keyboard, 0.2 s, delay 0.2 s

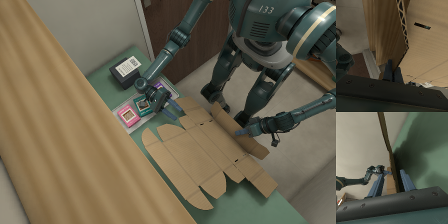R -63 962 459, 76 16 -63, -49 79 -38, 45. L 209 1049 391, -70 71 8, -64 -58 -50, 2. Base. Camera 1060, -9 90 44, 99 10 0

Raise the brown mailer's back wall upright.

R> d17 s20 x23 L> x2
